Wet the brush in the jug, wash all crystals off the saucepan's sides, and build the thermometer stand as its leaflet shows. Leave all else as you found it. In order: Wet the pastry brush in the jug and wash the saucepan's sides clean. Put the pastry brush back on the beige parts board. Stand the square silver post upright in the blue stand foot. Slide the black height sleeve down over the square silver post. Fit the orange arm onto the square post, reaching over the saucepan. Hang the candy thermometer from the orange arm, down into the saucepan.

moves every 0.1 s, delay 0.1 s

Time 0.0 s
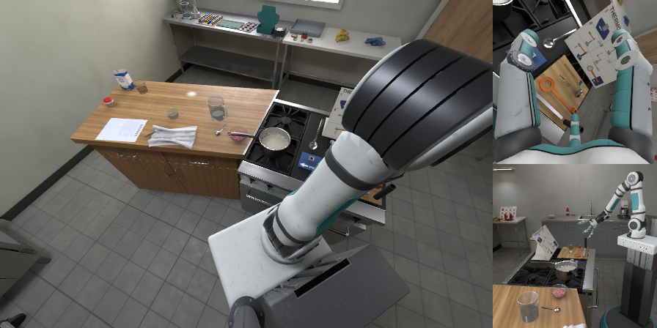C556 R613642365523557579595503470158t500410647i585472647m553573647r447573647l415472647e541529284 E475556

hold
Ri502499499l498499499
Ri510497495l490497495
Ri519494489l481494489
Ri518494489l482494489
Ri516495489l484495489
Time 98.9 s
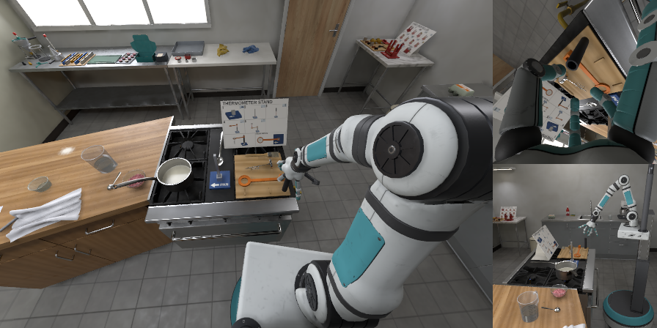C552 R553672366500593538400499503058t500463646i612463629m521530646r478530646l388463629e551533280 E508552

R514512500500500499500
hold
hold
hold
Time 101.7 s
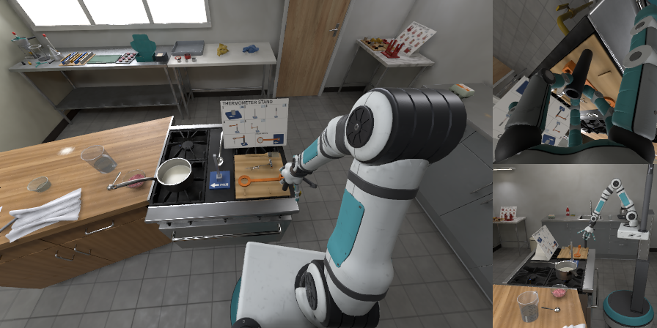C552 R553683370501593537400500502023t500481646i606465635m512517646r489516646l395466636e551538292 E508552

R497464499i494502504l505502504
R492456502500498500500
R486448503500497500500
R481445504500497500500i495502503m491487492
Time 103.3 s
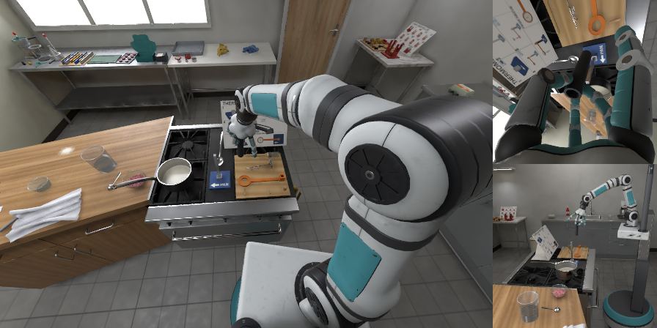C552 R488628385485593533409500457023t500481646i590471645m512516646r489516646l410471645e538533278 E508552

R449489510501490501500
R454497509501492501500
R462505507500494501500
R472512505
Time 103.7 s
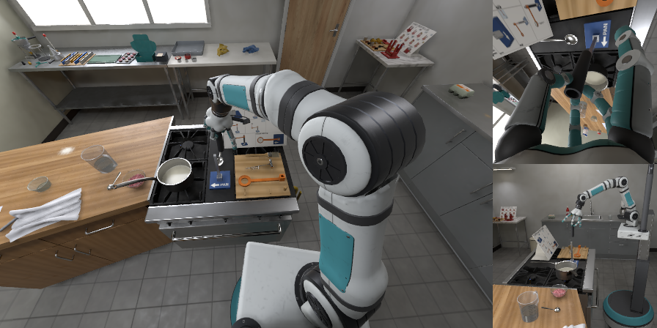C552 R467627389481593531416500446023t500481646i590471645m512516646r489516646l411471645e530538286 E508552

R481514503
R490508500
hold
hold
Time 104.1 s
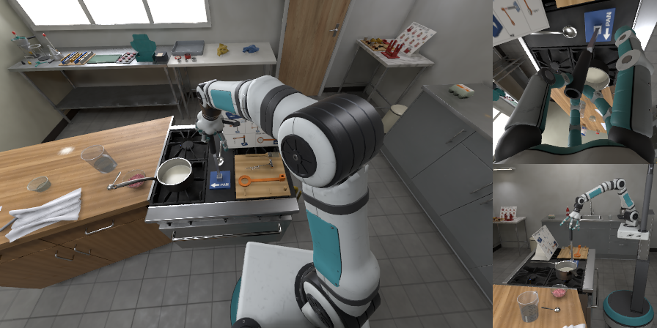C552 R461631390480593531416500446023t500481646i590471645m512516646r489516646l411471645e527541289 E508552

hold
hold
hold
hold
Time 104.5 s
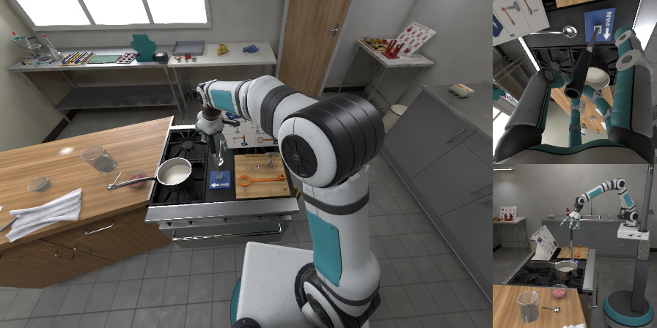C552 R461631390480593531416500446023t500481646i590471645m512516646r489516646l411471645e527541289 E508552

R502499499
R502501499499500499500
R502502499498500498500
R502502499497500498500
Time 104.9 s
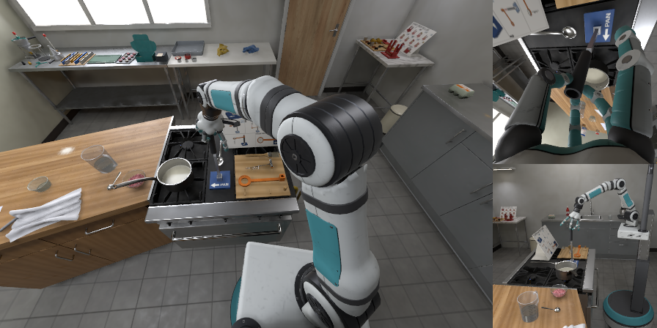C552 R462632391481594529416500446023t500481646i590471645m512516646r489516646l411471645e526541290 E508552

R502503499
R502503499
R501503499500500500500
R501504498
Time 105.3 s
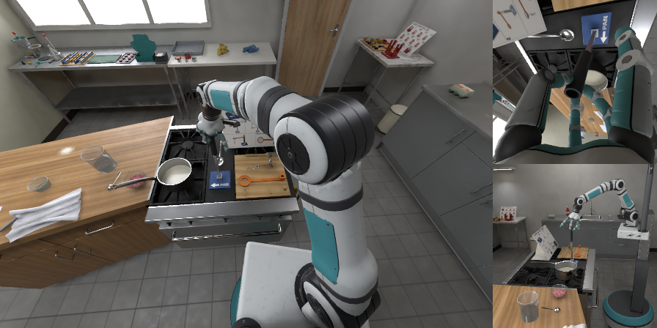C552 R462634391482595527416500446023t500481646i590471645m512516646r489516646l411471645e526542291 E508552

R501504498
R501504499
R501504499
R502504498
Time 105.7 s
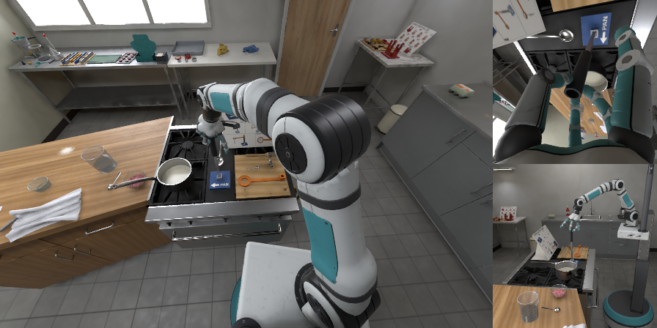C552 R462636391482595527416500446023t500481646i590471645m512516646r489516646l411471645e525543292 E508552

R502504498i499500500r507485491
R501504499
R501503499
hold
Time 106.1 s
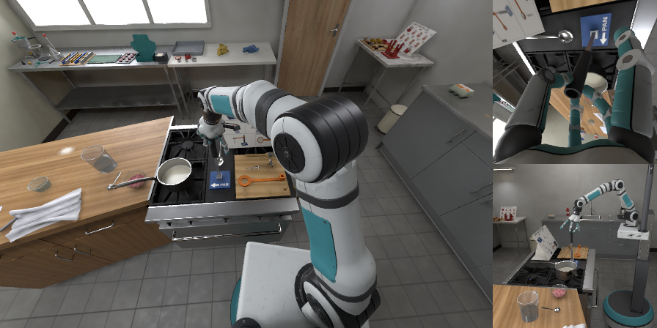C552 R462638391482595527416500446023t500481646i589471645m511516646r488516646l411471645e525543293 E508552

hold
hold
hold
hold
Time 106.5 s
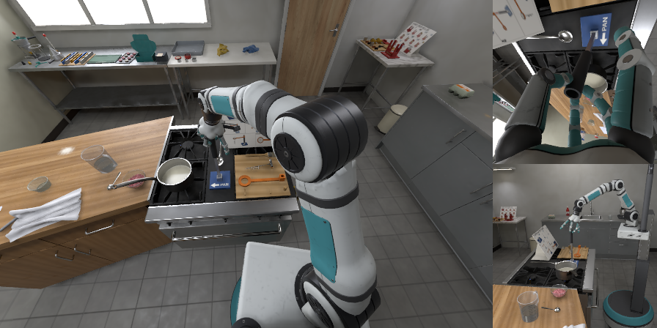C552 R462638391482595527416500446023t500481646i589471645m511516646r488516646l411471645e525543293 E508552

R501498498
hold
hold
hold
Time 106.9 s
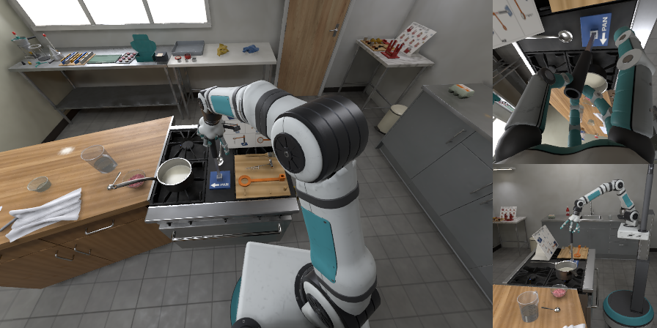C552 R462638390482595527416500446023t500481646i589471645m511516646r488516646l411471645e525543292 E508552

R501508498
R501519498
R501530499
R501538499
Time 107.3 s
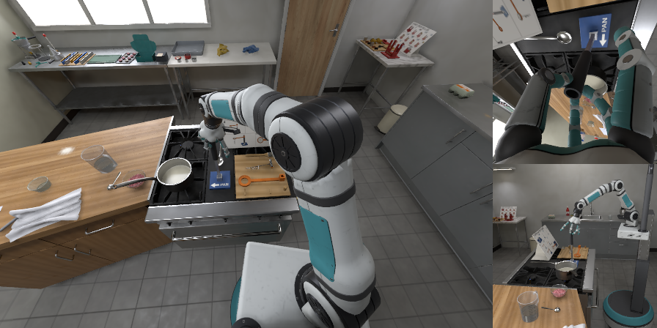C552 R462646391482595527416500446023t500481646i589471645m511516646r488516646l411471645e523545295 E508552

R501542499
R501543498
R501543498
R501542498
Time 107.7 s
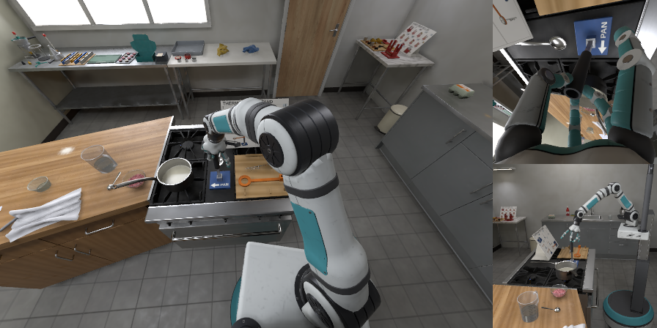C552 R462666390482595527416500446023t500481646i589471645m511516646r488516646l411471645e519551301 E508552

R501537498
R501531499
R501522499
R501513498
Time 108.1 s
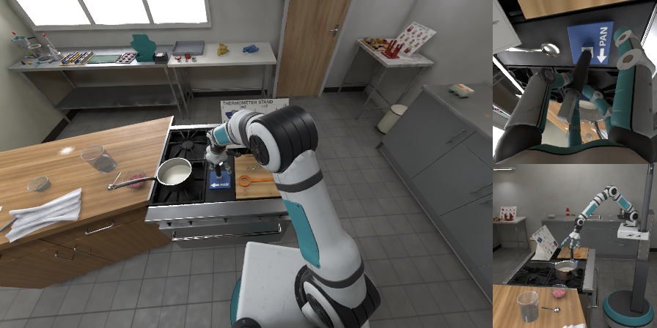C552 R462680390482595527416500446023t500481646i589471645m511516646r488516646l411471645e516557306 E508552

R502505498
hold
hold
hold
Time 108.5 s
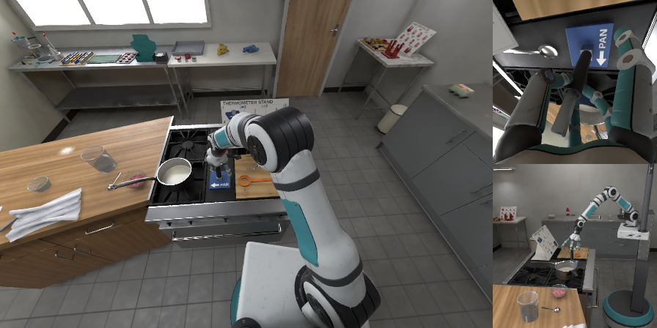C552 R462682390482595527416500446023t500481646i589471645m511516646r488516646l411471645e516557307 E508552

Rt500509495m496493496r504492496
R500498499t500500501m500499500r500499500
Rt500499500m500501500r500501500
Rm500501500r499501500
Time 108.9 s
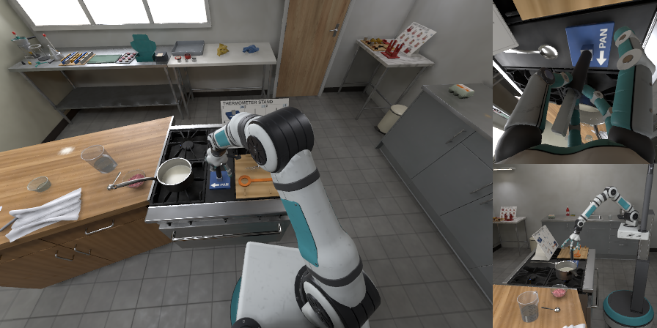C552 R462682390482595527416500446026t500479647i589471645m512517646r488516647l411471645e516557307 E508552

Rt500500499m500501500
Rt500500499m501501499r499501499
Rt500495499i502500499m503504499r497504499l498499499
Rt500490500i512496494m506507500r495507500l488496493
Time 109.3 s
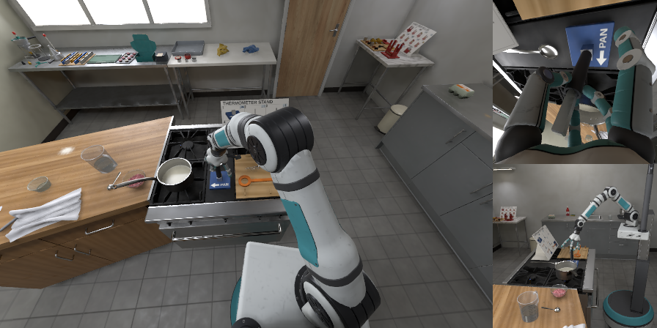C552 R462682390482595527416500446029t500478646i589471645m513519646r486518646l410471645e516557307 E508552

Ri513496492l487496492
Rt500495501i515495490r497505501l487496492
R502495499t500499500i512496491l488496491
R502486498t500496500i509497493m503503500r497504500l489496491
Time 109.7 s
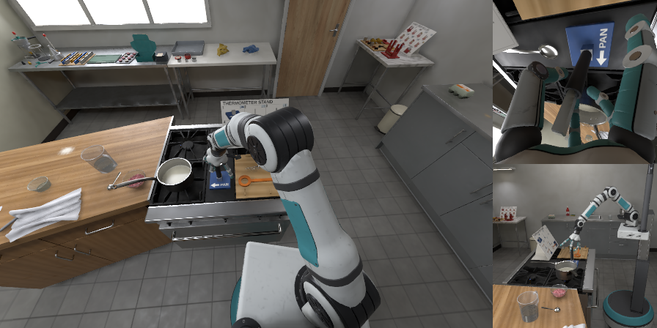C552 R462681390482595527416500446045t500469647i605466636m518525646r482524646l395466636e516557306 E508552

R502475498t500495500i507498495m503504500r497505500
R501461498i505498496
R503452499l498499498
R508449501499501500500
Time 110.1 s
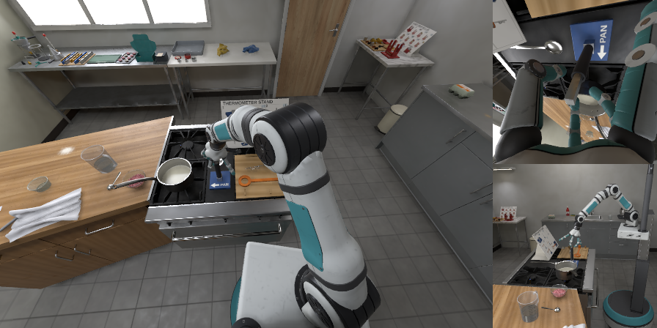C552 R462666390482594528416500446055t500464647i613463629m521528646r479529646l388464630e520550301 E508552

R518458504498503499500
R536481507495506499500
R551502509493508499500
R559511509493509499500
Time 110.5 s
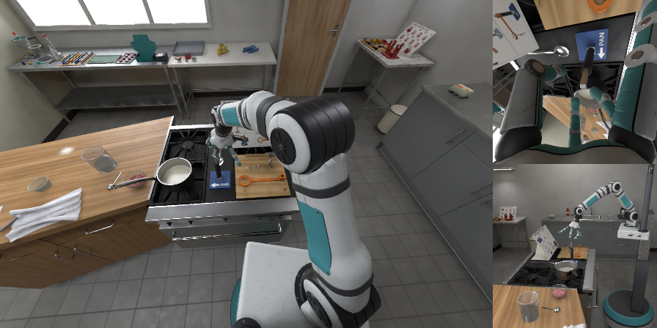C552 R477657393485596523412498453056t500464647i613463629m521529646r479529646l388463629e527547300 E508552

R560512506493510499500
R559511502493510499500
R559511499493510499500
R559511497492510500500
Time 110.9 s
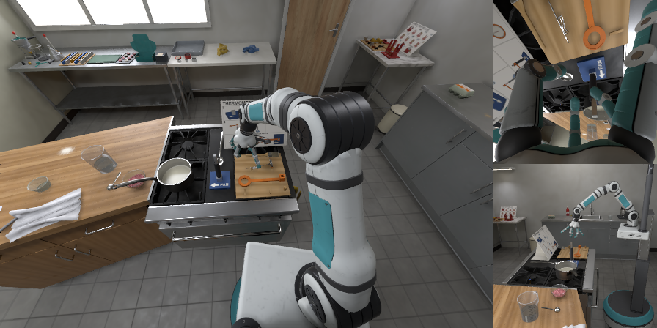C552 R503662395489598514406494468056t500464647i613463629m521529646r479529646l388463629e535547303 E508552

R559511495492510501500
R558512492493510501500
R557514490493510501500
R553519490494509502500
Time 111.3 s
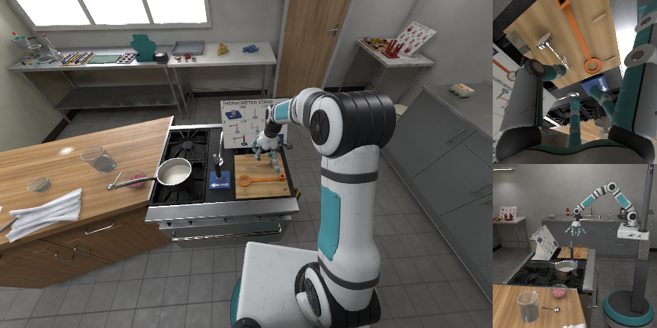C552 R528668392488599504402489483056t500464647i613463629m521529646r479529646l388463629e545548306 E508552

R548524491495507502500
R542530493496505501500
R536535495498503500500
R531538498
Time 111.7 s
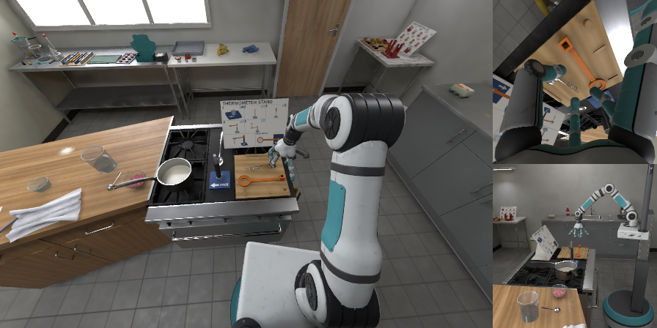C552 R546682389486599499401486492056t500464647i613463629m521529646r479529646l388463629e553553312 E508552

R527537500
R522532501
R517524500
R509511499
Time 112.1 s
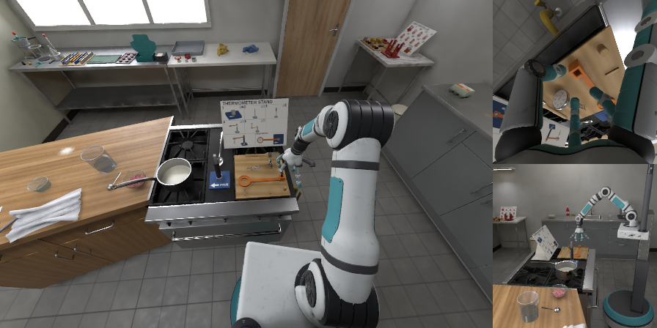C552 R556696389486599499401486492056t500464647i613463629m521529646r479529646l388463629e557561319 E508552

hold
hold
R500499499
hold
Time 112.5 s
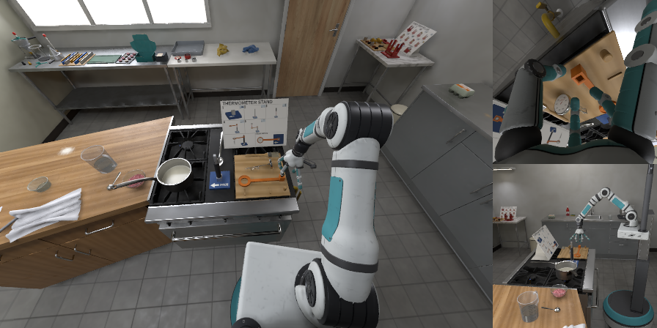C552 R557697389486599499401486492056t500464647i613463629m521529646r479529646l388463629e558561320 E508552

hold
hold
R494509497500501500500t500503500m499499500r501498500
R488519497t500505500m497497500r503496500
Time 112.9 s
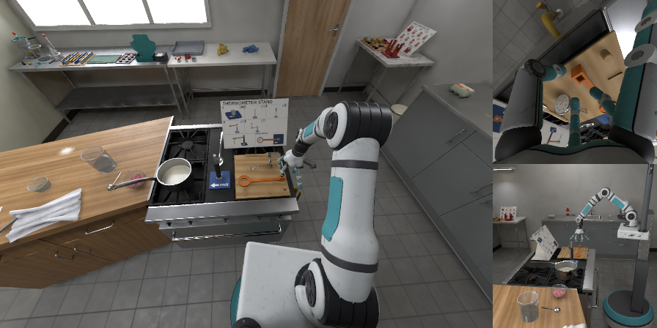C552 R555699389486599499401486493055t500464647i613463629m521529646r479529646l388463629e557562320 E508552

R487522497t500505500
R491520498t500504500m498497500r503496500
R494517498t500502499r501498499
R498514498t500508497i498501502m497495498r503495498l503501503
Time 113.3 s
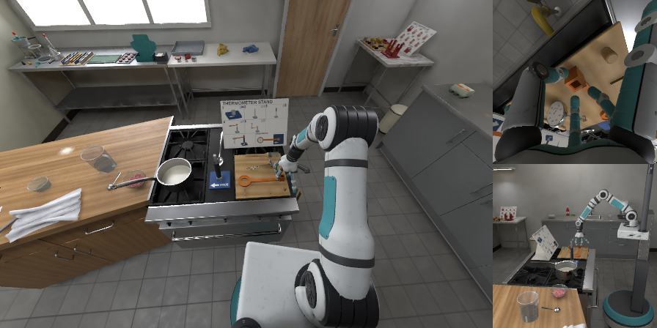C552 R551708389486599499401486493045t500470647i613463629m518526646r482525646l388463629e555567324 E508552

R500507498t500501500i500501500m499498500r500499500l499500500
Rt500503499m499498499r501498499l501500500
R501499499t500497501i501500499m501501501r499501501l499500499
Rl498500498
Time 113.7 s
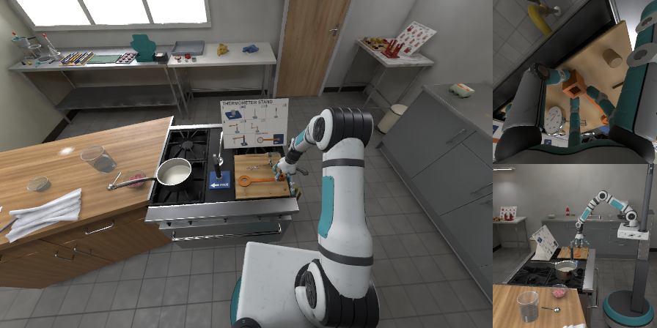C552 R551710388486599499401486493040t500473645i612464630m517523646r483523645l390464632e555568325 E508552

Rt500497501m500501501l497499498
Rl496499496
Rt500502500m498498500r502498500l498499498
Rt500506500m497495500r504495500
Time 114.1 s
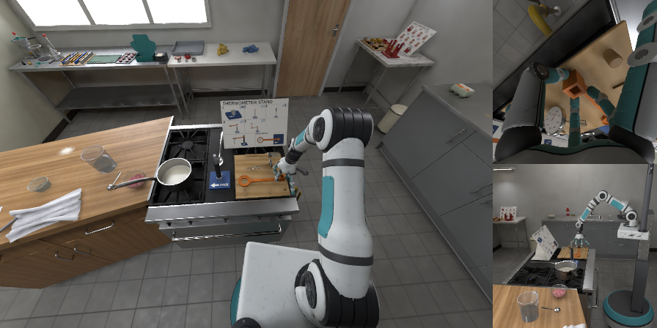C552 R551710389486599499401486493042t500471646i613464629m517524646r483523646l387464629e555568325 E508552

Rt500509500m495492500r506493500
Rt500508500r504494500
Rt500505498i498500501m496495498r503495498l501500501
Rt500514492i495501505m492490493r507489493l504501503
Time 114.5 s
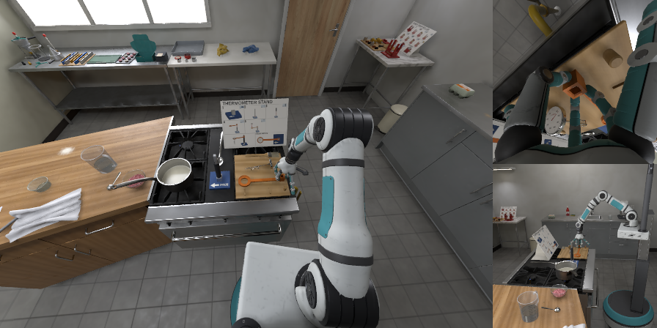C552 R551710389486599499401486493030t500477647i612464630m513519647r487519647l387463629e555568325 E508552

Rt500522485i494502505m488483487r512483487l506502506
Rt500523485i494502505m489483488r512483488l506502505
R500491499t500524485i494502505m490482488r511481488l506502505
R500478499499500501500t500523486i494502505l506502505
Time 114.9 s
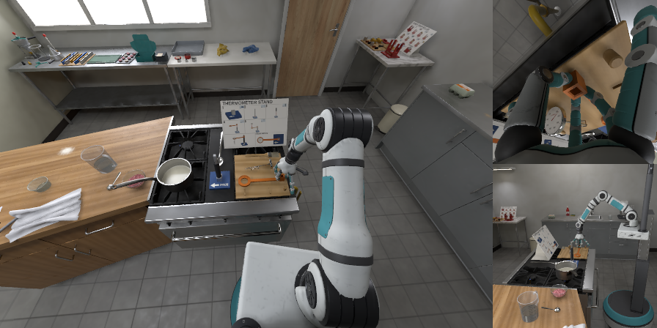C552 R550709388487599499401486493025t500480645i606466635m511518645r490518645l394465635e555567324 E508552

R498464499i494502504l506502505
R495451500i494502504m491481489l506502504
R491444500i494502504r509480488
R488442499i493502504m492480488l502501501
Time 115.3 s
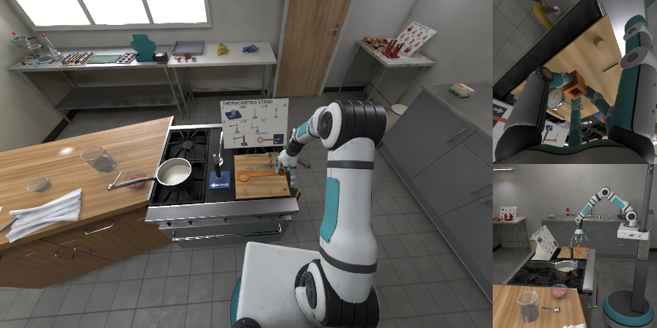C552 R548690389486599499401486494025t500480645i599468640m511518646r489518646l401468640e553557316 E508552

R488442499l504501502
R488442500l505502503
R484443501i496501502r508479488l505502503
R478446501i496501502l505502502
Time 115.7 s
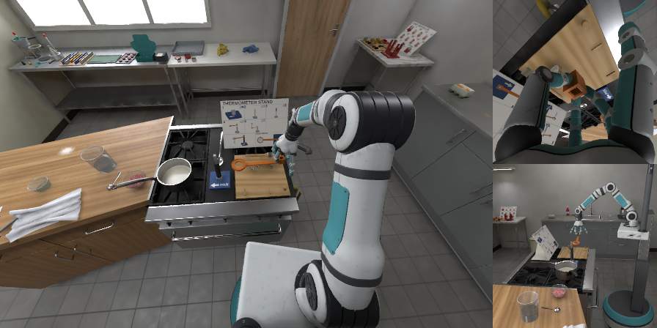C552 R541665389486599499401486494025t500480645i593470643m511518646r490518646l405469643e550546305 E508552

R469453501
R459461501r508479487l503501501
R451472501m492479488l503501501
R446483500
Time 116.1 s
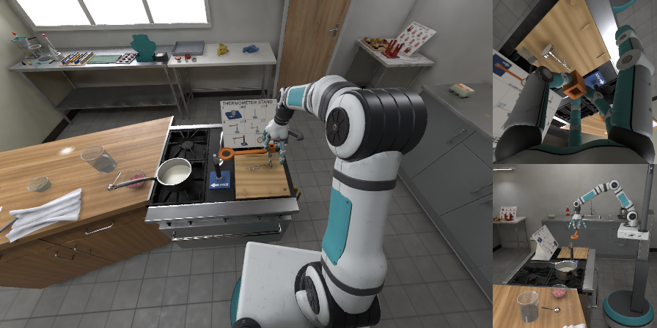C552 R524648390487599498401487493025t500480645i590471645m511518646r489518646l410471644e544543299 E508552

R444492500
R443497500
R443499500t500522487m493479488r507478487
R443499500
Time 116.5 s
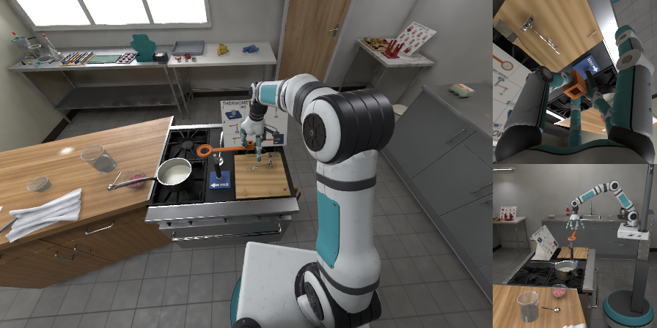C552 R498646391487599498401487493025t500479645i590471645m511518646r489518646l411471645e535546301 E508552

R443499501
R444499501
R449502500500501501500
R457506499
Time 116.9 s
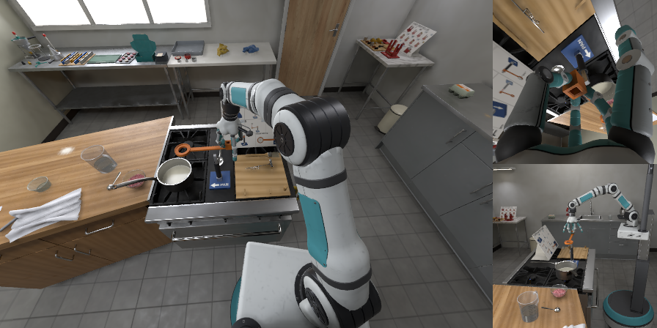C552 R474647392487599498401487494025t500479645i590471645m511517646r489517646l411471645e525552306 E508552

R467509498501500501500t500523486m494479488r506478487
R477510497
R486508498
R495503498
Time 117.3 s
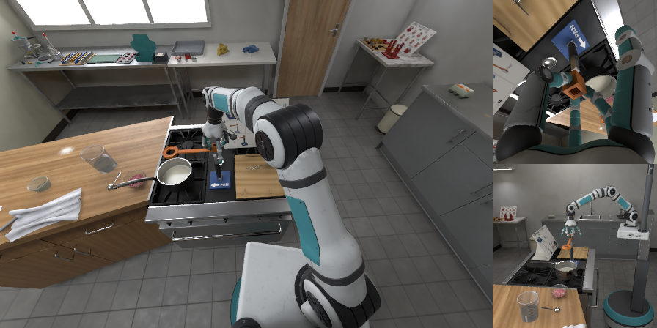C552 R462651391487599499401487494025t500479645i590471645m511517646r489517646l411471645e519557308 E508552

Rm495479488
hold
R501498499
R501498499500500501500
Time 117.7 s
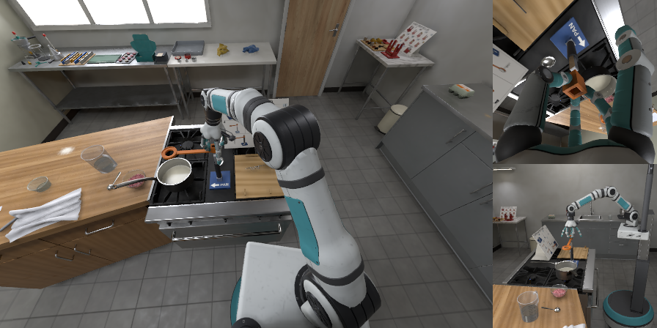C552 R462652391487599499401487494025t500479645i590471645m511517646r489517646l411471645e519557308 E508552

hold
Rm496479488r505478487
R501498499500500501500
hold
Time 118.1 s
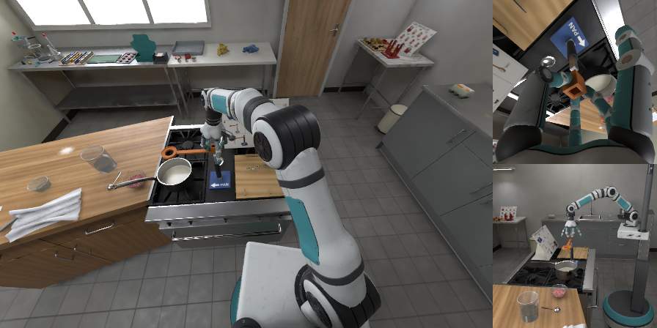C552 R462652392486599499401486494025t500479645i590471645m511517646r489517646l411471645e519557308 E508552

hold
R501500498
R501502497500500502500
R501503497
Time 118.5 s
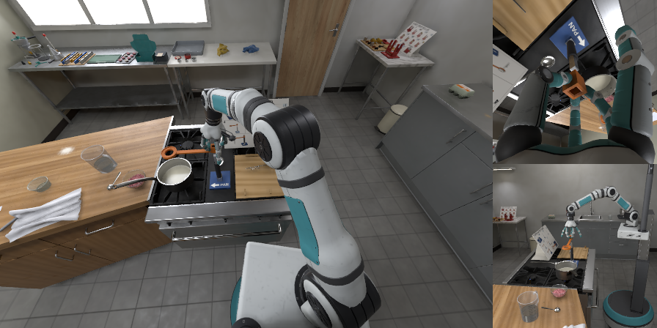C552 R462652391486599499401485494025t500479645i590471645m511517646r489517646l411471645e519557308 E508552

R501503497500499502500m497479489r504478488
R500504497500499502500
R501504497
R501503498
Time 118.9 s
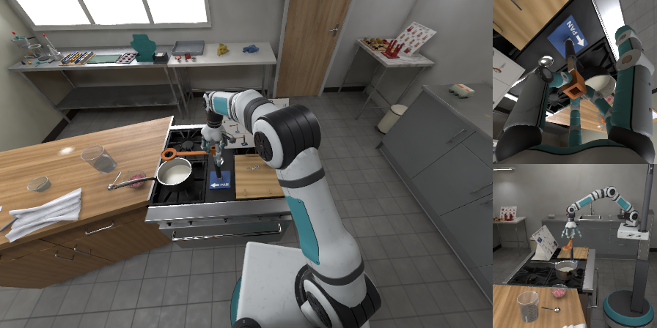C552 R461655391484599498402484493025t500479645i590471645m512517646r489517646l411471645e519557308 E508552

R501502499
R501503499
R501503498
R501503498
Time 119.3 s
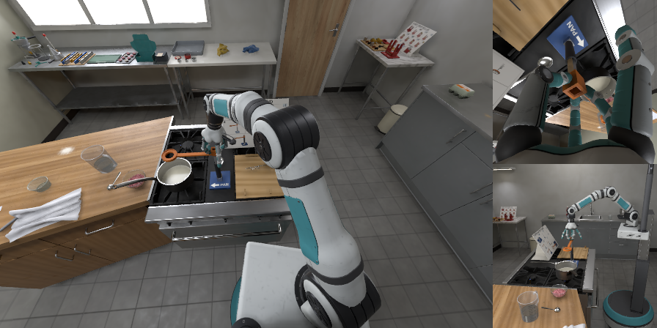C552 R461657391484599498402484493025t500479645i590471645m512517646r489517646l411471645e519558309 E508552

R501502499
R501502499m498479489r503478488
R501503498
R502503498
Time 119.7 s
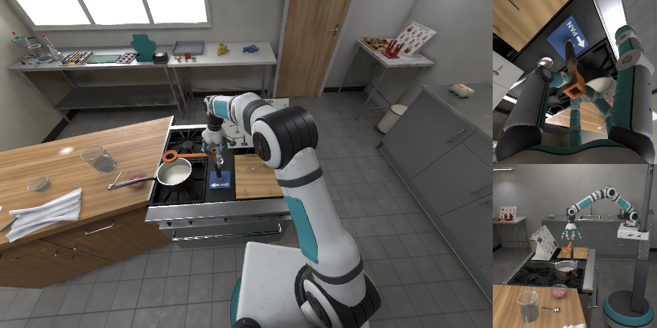C552 R461659391484599498402484493025t500479645i590471645m512517646r489517646l411471645e518558309 E508552

R502503498
R501503499
hold
R501499499
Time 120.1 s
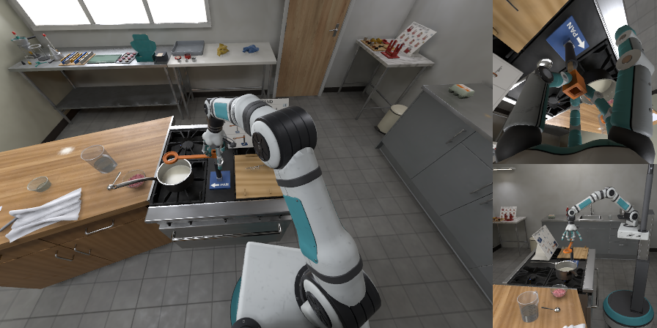C552 R461661391484599498402484493025t500479645i590471645m512517646r489517646l411471645e518559310 E508552

hold
Rm499479489r502478488
R501499498
R501505498
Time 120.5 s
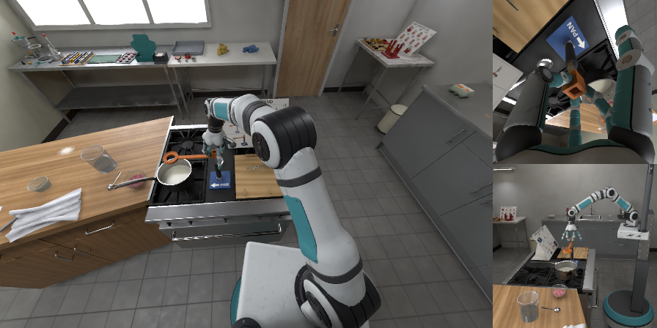C552 R461661391484599498402484493025t500479645i590471645m512517646r489517645l411471645e518559310 E508552

R500514498501500501500
R500519499
R501519499
R501516498
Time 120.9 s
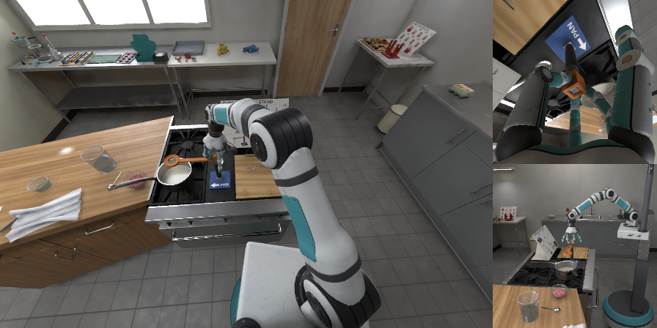C552 R461669391484599499402484493025t500479645i590471645m512517646r489517645l411471645e517561311 E508552

R501512498
R501506498
R501501499500500502500m500479490r501478489
hold
